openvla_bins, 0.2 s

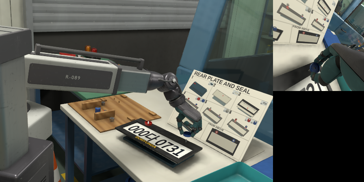R 209 165 1192, -8 94 33, 99 12 -11, 27, tips 15 21 122, 24 64 123, 7 63 123, -8 29 68, -17 31 61. Base. Camera 1444, 8 -94 -34

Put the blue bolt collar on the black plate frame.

127 136 131 128 128 128 33 128 128 128 128 128 128 128 128 128 128 128 128 128 128 128 128 128 128
